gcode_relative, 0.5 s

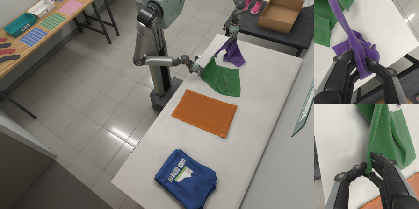R 373 -46 871, 41 36 -84, 90 -3 43, 1, tips 0 -7 142, 23 14 151, 0 11 150, -23 -7 142. L 465 336 982, -2 -3 -100, -65 76 -1, 0, tips 0 3 141, 23 -26 154, 0 -15 151, -23 3 145. Base. Camera 885 -1110 2266, -40 37 -84, 82 56 -14

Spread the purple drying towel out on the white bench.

T1 G91 G1 X0.0 Y0.0 Z0.0 A0.0 B0.0 C0.0 S0.0
T2 G91 G1 X-5.1 Y-21.9 Z-7.8 A0.0 B0.0 C0.0 S0.0
